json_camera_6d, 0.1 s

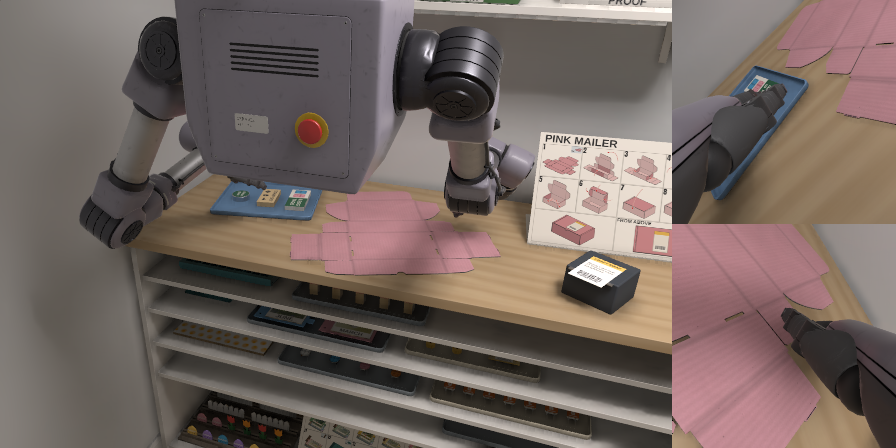R 375 17 1523, 4 95 32, -38 -28 88, 28, tips 56 104 74, 30 140 101, 5 153 102, -20 144 97, -44 120 89. L -251 -48 1485, -4 91 40, -50 33 -80, 29, tips 56 -104 74, 30 -143 97, 5 -153 102, -20 -145 97, -44 -120 89. Base. Camera 1593, 1 -90 -44
{"right": {"position": [0.375, 0.017, 1.523], "rotation": [-0.926, 0.152, -0.346, -0.377, -0.281, 0.883], "gripper": 0.028, "thumb": [0.056, 0.104, 0.074], "index": [0.030, 0.140, 0.101], "middle": [0.005, 0.153, 0.102], "ring": [-0.020, 0.144, 0.097], "little": [-0.044, 0.120, 0.089]}, "left": {"position": [-0.251, -0.048, 1.485], "rotation": [0.865, 0.235, -0.443, -0.500, 0.329, -0.801], "gripper": 0.029, "thumb": [0.056, -0.104, 0.074], "index": [0.030, -0.143, 0.097], "middle": [0.005, -0.153, 0.102], "ring": [-0.020, -0.145, 0.097], "little": [-0.044, -0.120, 0.089]}, "base": [0.000, 0.000, 0.000]}

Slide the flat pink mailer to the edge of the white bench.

{"right": {"position": [0.376, 0.025, 1.527], "rotation": [-0.926, 0.151, -0.347, -0.377, -0.285, 0.881], "gripper": 0.028, "thumb": [0.056, 0.104, 0.074], "index": [0.030, 0.143, 0.097], "middle": [0.005, 0.153, 0.102], "ring": [-0.020, 0.144, 0.097], "little": [-0.044, 0.122, 0.085]}, "left": {"position": [-0.200, -0.030, 1.500], "rotation": [0.797, 0.284, -0.533, -0.600, 0.265, -0.755], "gripper": 0.029, "thumb": [0.056, -0.104, 0.074], "index": [0.030, -0.143, 0.097], "middle": [0.005, -0.153, 0.102], "ring": [-0.020, -0.144, 0.097], "little": [-0.044, -0.122, 0.086]}, "base": [0.000, 0.000, 0.000]}
